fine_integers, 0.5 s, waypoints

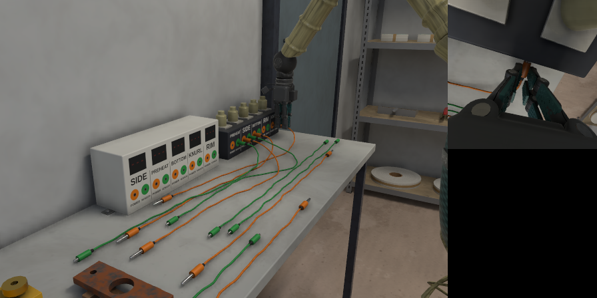R 604 -634 58, -1 0 -100, -28 -96 1, 13. Camera 423 799 433, 26 -91 -32, -96 -28 -1
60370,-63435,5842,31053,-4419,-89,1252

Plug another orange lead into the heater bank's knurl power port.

61592,-63852,5817,31017,-4463,-13,49
